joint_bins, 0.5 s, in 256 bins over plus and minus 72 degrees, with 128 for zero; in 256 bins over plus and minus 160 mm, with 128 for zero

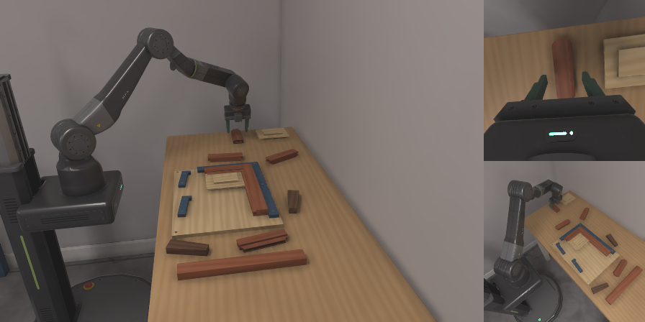R joints -30 58 54 20 59 -68, 652 346 50, 0 34 -94, 100 -2 0, 69. Torso joints 469. Base. Camera 465 -1267 655, 11 90 -43, 99 -14 -3

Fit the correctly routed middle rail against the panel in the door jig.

128 129 128 128 126 127 161 128 128 128 128
